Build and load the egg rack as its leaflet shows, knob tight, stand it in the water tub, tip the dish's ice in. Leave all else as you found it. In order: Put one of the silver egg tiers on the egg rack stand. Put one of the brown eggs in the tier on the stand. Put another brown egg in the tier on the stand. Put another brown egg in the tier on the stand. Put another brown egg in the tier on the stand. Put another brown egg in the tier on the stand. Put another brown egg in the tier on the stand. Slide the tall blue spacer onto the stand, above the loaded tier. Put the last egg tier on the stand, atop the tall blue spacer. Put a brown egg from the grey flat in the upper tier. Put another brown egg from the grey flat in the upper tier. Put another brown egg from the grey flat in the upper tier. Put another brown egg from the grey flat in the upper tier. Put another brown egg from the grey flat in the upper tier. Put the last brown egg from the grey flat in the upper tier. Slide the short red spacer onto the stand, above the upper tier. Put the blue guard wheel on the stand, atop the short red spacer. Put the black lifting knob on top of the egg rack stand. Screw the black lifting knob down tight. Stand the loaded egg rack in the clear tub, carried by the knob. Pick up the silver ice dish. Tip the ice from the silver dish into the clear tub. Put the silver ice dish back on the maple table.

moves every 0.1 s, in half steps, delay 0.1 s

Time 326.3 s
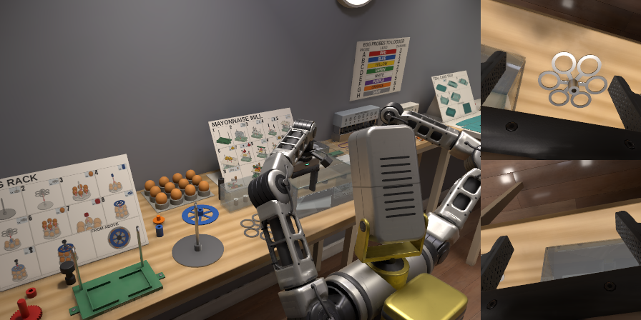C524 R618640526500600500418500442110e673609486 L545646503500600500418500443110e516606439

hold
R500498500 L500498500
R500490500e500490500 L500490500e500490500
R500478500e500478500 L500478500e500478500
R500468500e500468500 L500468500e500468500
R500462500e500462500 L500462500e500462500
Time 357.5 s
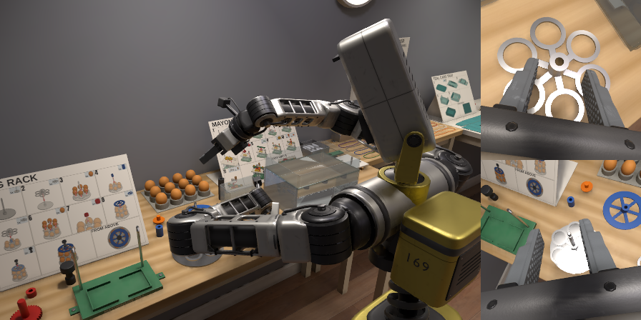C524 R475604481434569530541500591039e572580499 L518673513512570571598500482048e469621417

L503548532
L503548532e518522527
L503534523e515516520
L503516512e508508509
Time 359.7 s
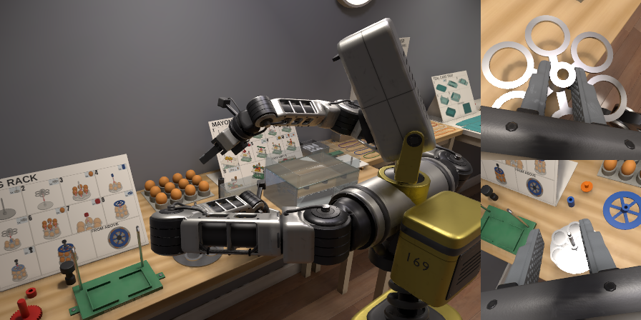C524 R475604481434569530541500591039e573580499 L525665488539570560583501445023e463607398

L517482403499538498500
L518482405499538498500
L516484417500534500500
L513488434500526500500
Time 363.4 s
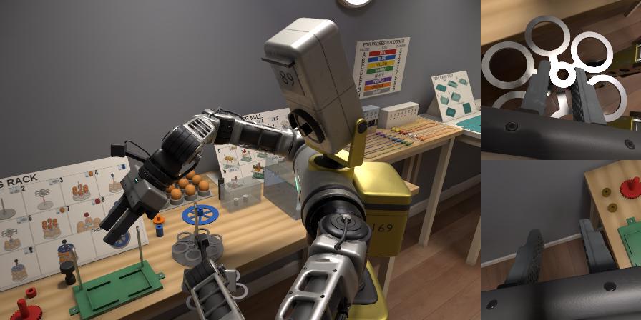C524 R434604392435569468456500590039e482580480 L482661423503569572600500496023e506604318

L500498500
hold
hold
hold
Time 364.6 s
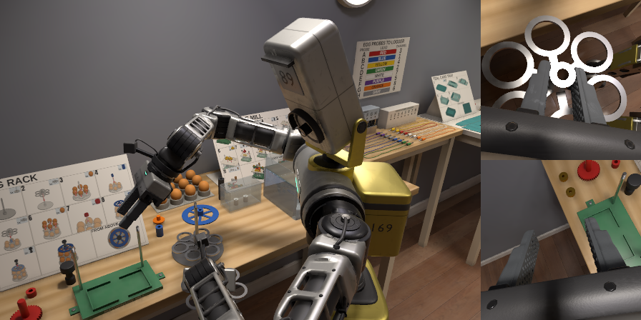C524 R432617426437574477467502595050e481589512 L482661423503569572600501496023e506604318

R493542606501512494500
R493542606501512494500
R492542608502512492500
R493540606504512493500e539516574
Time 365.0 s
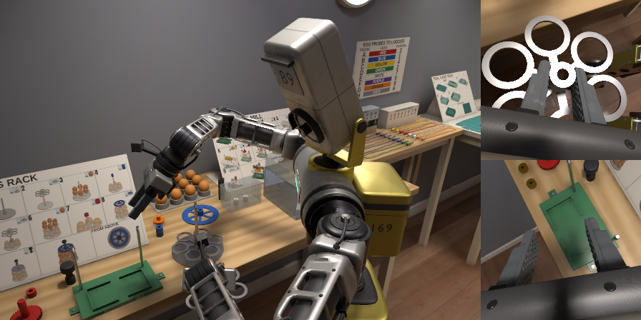C524 R430626450438577483476503597050e487595530 L482661423503570572600500496023e506604318

R493540606503512495500e544516572
R493540606501512494500e547518567
R493542606502512492500
R493542606501512494500
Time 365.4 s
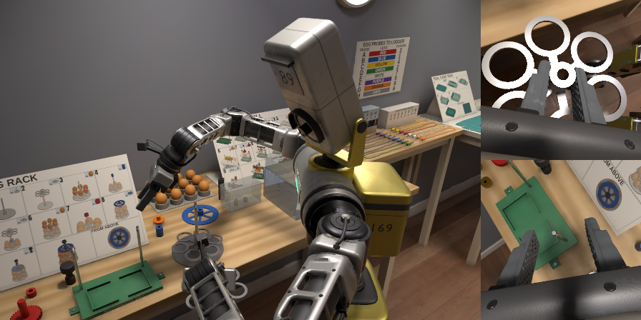C524 R429635474441580489485503599050e497599544 L482661423503570572600500496023e506605318

R494542605501512494500
R496540606501512494500
R496540606501512494500
R493540606501512494500
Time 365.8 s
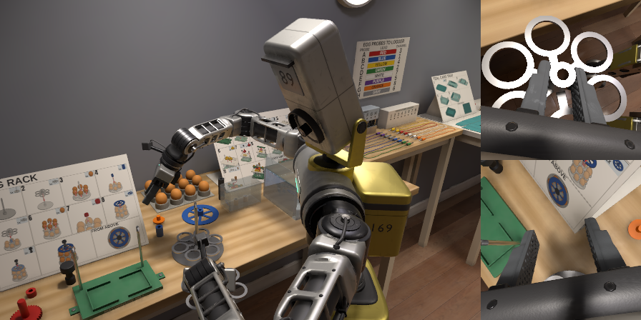C524 R427644497444583494494503600050e508603554 L482661423503570572600500496023e506604318

R493542606503512495500e540504527
R493540606503514495500e537502524
R493538606501514494500
R495540607501512494500
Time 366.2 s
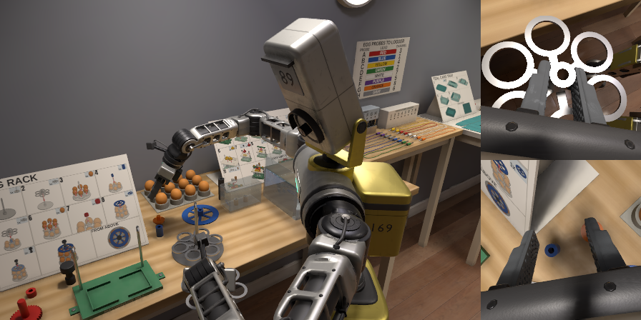C524 R426653520448585501504502600050e516605560 L482661423503570572600500496023e506605318

R495542607501512494500
R494540605501512494500
R496534588501510494500
R497524568502508496500
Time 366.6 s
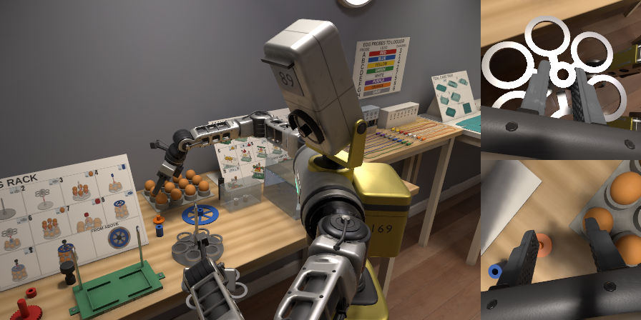C524 R425662543452588505513501599050e520607561 L482661423503570572600501496023e506605318

R497512537
R499504511
hold
hold
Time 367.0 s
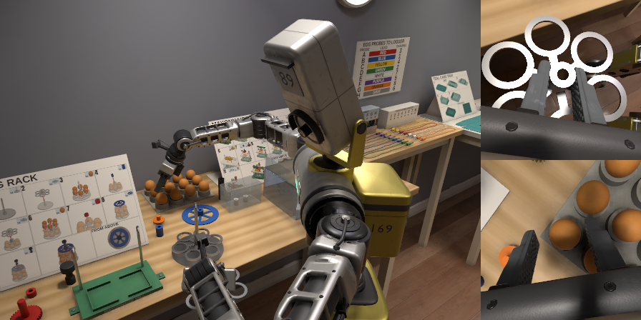C524 R424665550453588507515500599050e520608562 L482661423503570572600500496023e506605318

R500522500
R500544500
R498552499
R497546501
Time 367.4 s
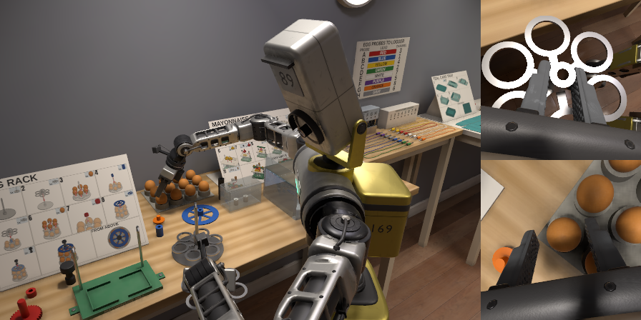C524 R424672550453588507515500599050e519610561 L482661423503570572600500496023e506605318

R500534500
R500522500
R500510500
R500504500
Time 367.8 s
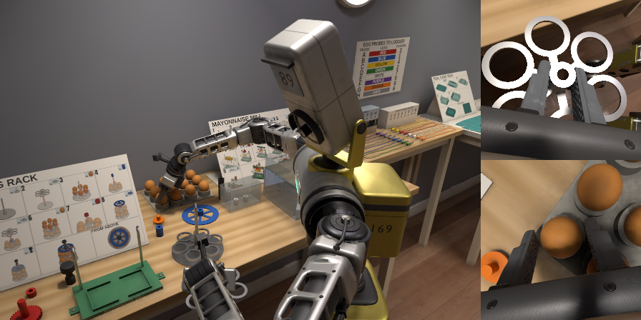C524 R424678550453588507515500599050e518612560 L482661423503570572600500496023e506605318

hold
R500500500500500500496
hold
R500500500500500500496
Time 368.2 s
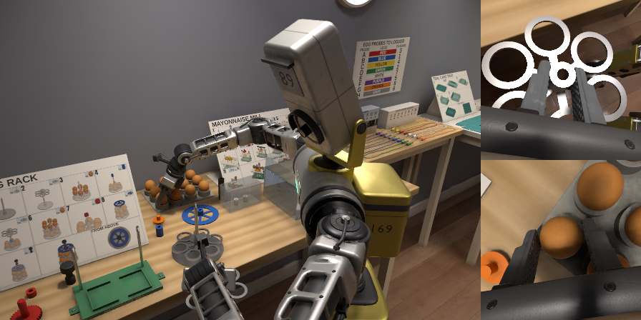C524 R424678550453588507515500599046e518612560 L482661423503570572600500496023e506605318

hold
R500500500500500500496
hold
R500500500500500500496
hold
R500500500500500500496
hold
R500500500500500500505
R500494500
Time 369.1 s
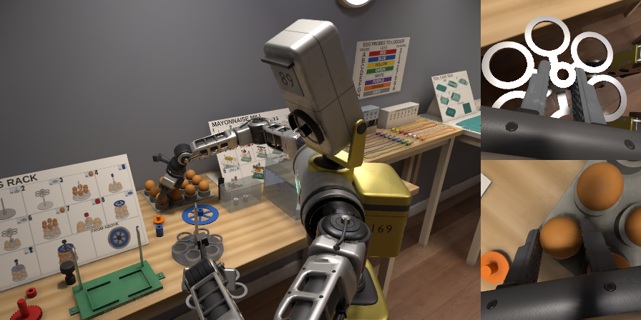C524 R424678550453588507515500599041e518612560 L482661423503570572600500496023e506605318

R500462500e503478504
R501428498e508472506
R501420489e504474505
R501434476501502498500
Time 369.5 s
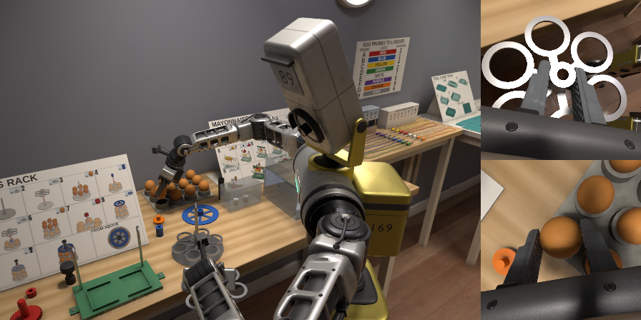C524 R424666549453588507515500599041e519608561 L482661423503570572600501495023e506604318

R501450449501506498500
R503466423500508500500
R503472405500508500500
R507472398500508500500
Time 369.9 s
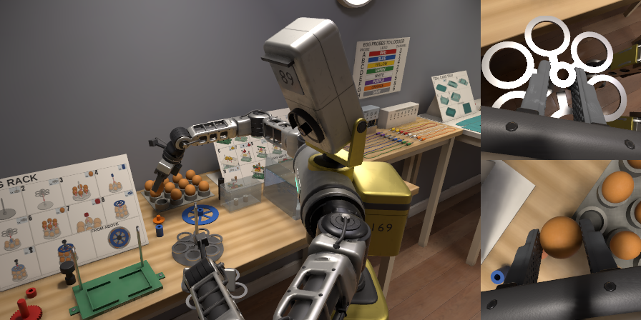C524 R425657534454588510520499598041e515605559 L482661423503570572600500495023e506604318

R513474395498508499500
R521480396498510499500
R529484398500510500500e460488473
R539488401500508500500e461488471
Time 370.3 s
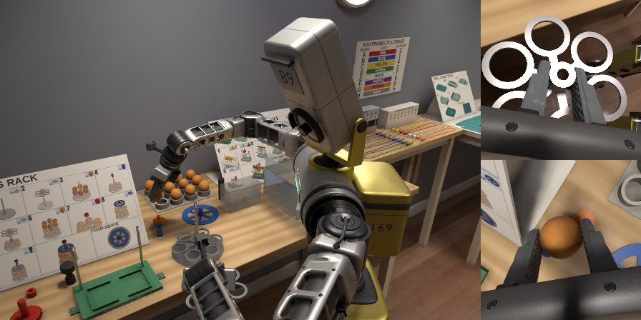C524 R429652511455588513527500596041e507604554 L482661423503570572600500495023e506604318

R548492406500508500500e464492470
R553496408500510500500
R558498408500510500500
R558498408498508499500
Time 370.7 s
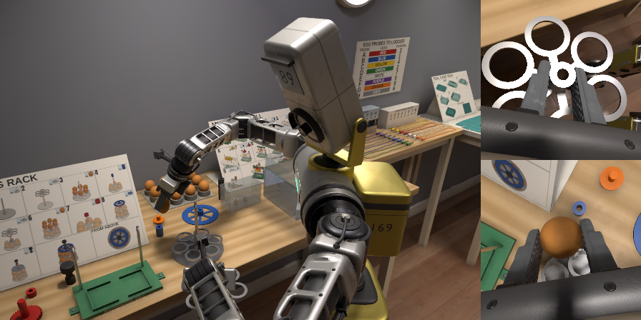C524 R441651490455588516534500594041e498603546 L482661423503570572600501495023e506604318

R561498412498510499500
R565504416501510498500
R571516435501510498500e463502450
R579528459500510500500e478496464
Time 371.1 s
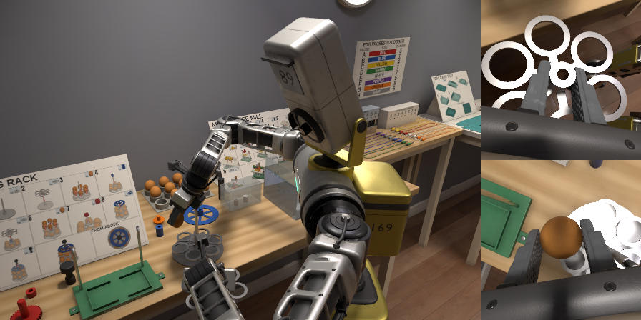C524 R455652473457588519540500591041e489603534 L482661423503570572600500496023e506604318

R584542494500510500500e492498489
R582552519498510499500e507512508
R568550530498510499500e513526522
R551538528501508498500
